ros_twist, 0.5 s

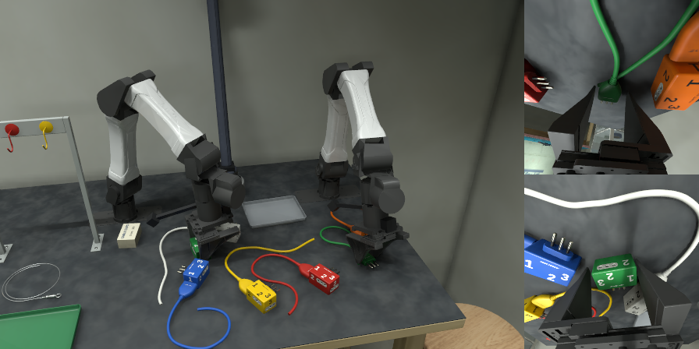R 276 -105 20, -2 7 -100, -97 -25 0, 75. L 375 292 19, 31 6 -95, -32 94 -4, 52. Camera 1129 -90 704, -86 15 -49, 18 98 -1

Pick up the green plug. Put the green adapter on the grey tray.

right_twist: {linear: {x: -0.001, y: 0.000, z: -0.002}, angular: {x: 0.00, y: 0.00, z: -0.01}}
right_gripper: {position: 0.050}
left_twist: {linear: {x: 0.001, y: -0.002, z: -0.002}, angular: {x: -0.01, y: 0.00, z: 0.00}}
left_gripper: {position: 0.026}
